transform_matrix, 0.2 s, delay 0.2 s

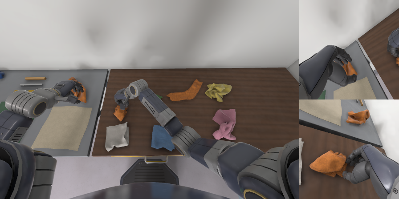R 476 161 826, -3 1 -100, 45 89 0, 24, tips 15 27 124, 21 66 125, 4 66 125, -12 67 121, -27 69 110. L 435 341 982, 20 0 -98, -98 -2 -20, 40, tips 15 -19 125, 21 -74 125, 4 -74 125, -12 -75 122, -27 -77 109. Base. Head 0 57. Camera 102 2 1471, 54 0 -84, 0 -100 0
right matrix: -0.892 0.451 -0.032 0.476 0.451 0.892 0.014 0.161 0.035 -0.002 -0.999 0.826; gripper: 0.024; thumb: 0.015 0.027 0.124; index: 0.021 0.066 0.125; middle: 0.004 0.066 0.125; ring: -0.012 0.067 0.121; little: -0.027 0.069 0.110
left matrix: 0.017 -0.980 0.197 0.435 -1.000 -0.017 -0.001 0.341 0.005 -0.197 -0.980 0.982; gripper: 0.040; thumb: 0.015 -0.019 0.125; index: 0.021 -0.074 0.125; middle: 0.004 -0.074 0.125; ring: -0.012 -0.075 0.122; little: -0.027 -0.077 0.109
base: 0.000 0.000 0.000
head: -0.001 1.001

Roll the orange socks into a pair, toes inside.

right matrix: -0.892 0.451 -0.033 0.471 0.451 0.892 0.013 0.164 0.035 -0.003 -0.999 0.821; thumb: 0.015 0.027 0.125; index: 0.021 0.067 0.126
left thumb: 0.015 -0.019 0.124; index: 0.021 -0.075 0.125; middle: 0.004 -0.075 0.125; little: -0.028 -0.077 0.109
